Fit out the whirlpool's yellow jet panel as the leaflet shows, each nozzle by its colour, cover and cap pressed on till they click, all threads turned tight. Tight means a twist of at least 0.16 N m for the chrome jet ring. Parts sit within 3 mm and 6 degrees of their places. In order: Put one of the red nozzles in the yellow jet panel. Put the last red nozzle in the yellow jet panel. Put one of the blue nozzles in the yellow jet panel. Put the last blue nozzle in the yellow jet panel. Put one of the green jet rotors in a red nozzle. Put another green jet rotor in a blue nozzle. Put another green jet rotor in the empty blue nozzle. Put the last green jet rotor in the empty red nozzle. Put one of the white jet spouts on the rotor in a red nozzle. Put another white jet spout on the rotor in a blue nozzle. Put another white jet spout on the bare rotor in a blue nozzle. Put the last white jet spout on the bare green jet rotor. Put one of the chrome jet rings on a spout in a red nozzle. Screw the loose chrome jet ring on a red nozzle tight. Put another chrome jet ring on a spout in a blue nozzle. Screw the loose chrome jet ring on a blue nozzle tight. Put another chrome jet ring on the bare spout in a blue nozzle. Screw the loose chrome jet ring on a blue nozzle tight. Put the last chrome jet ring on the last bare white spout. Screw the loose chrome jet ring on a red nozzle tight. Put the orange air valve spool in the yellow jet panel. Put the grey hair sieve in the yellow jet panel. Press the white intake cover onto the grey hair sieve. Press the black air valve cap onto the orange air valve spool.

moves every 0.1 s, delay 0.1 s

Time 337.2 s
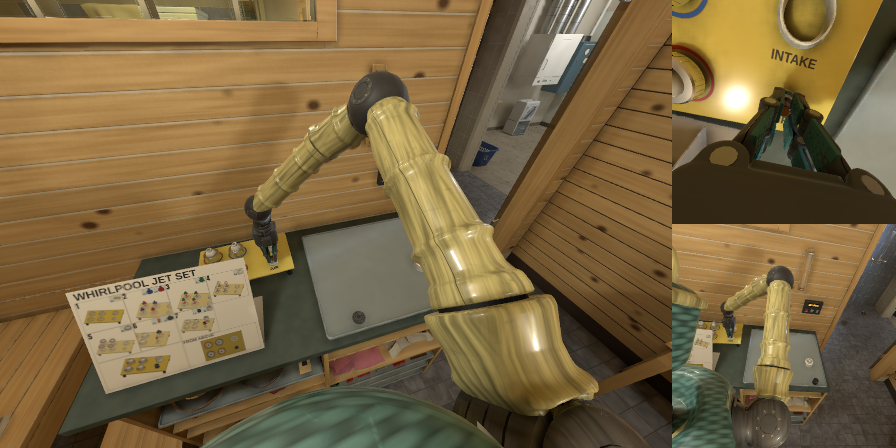C540 R436665398500600500596500528011e520524369 E478540

hold
R500500500500500500533
hold
hold
hold
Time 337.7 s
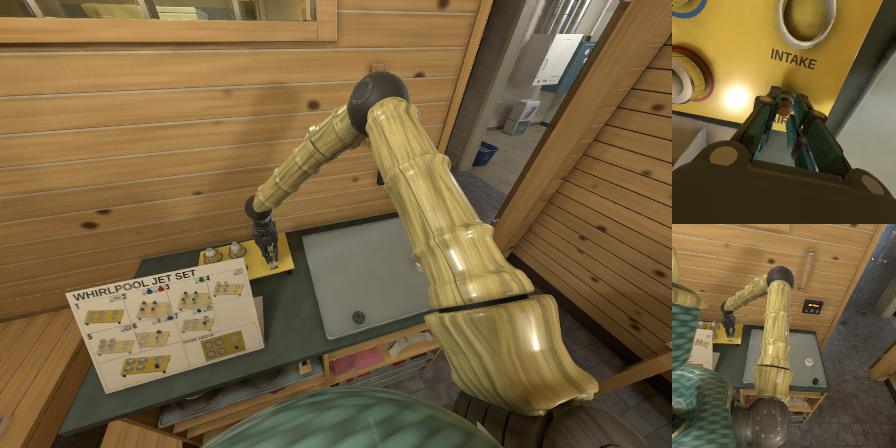C540 R436665398500600500596500528041e520525369 E478540

hold
hold
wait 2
R500494499
R500487499
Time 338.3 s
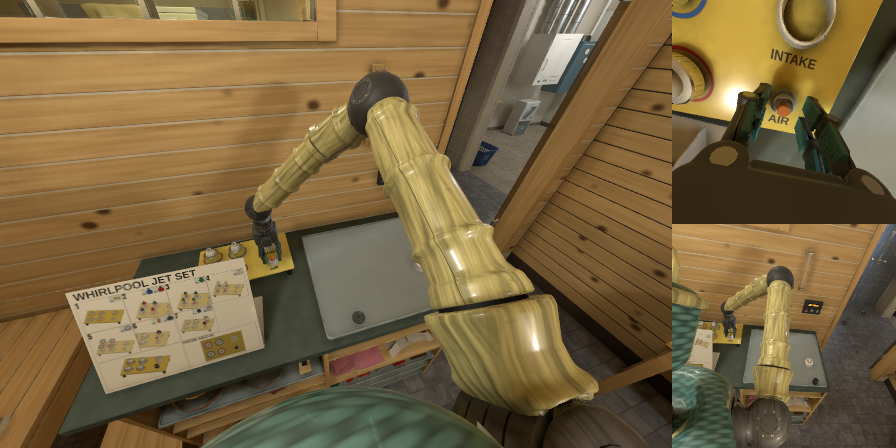C540 R436665398500600500596500528044e520524369 E478540

R503478497e511487497
R508473494e517482495
R517472490e521476492
R525475484e524474491
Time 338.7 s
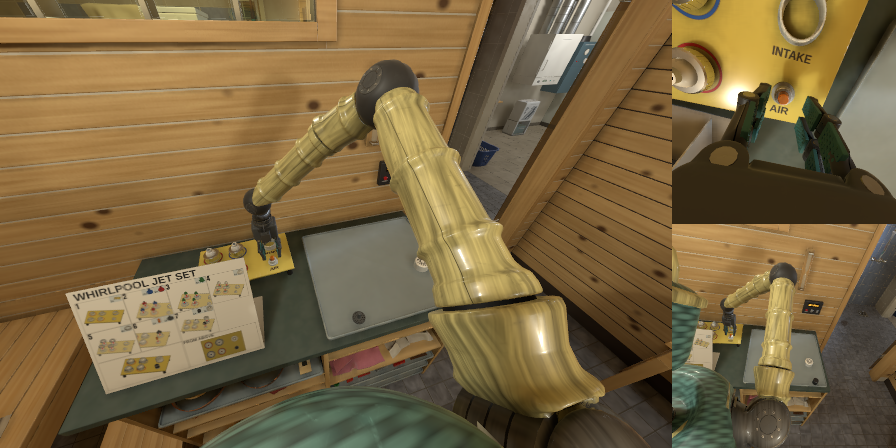C540 R438655396500600500596500528044e526516366 E478540

R533482479e528474491
R538491475e529477491
R542497472e529479490
R544499472e527480489
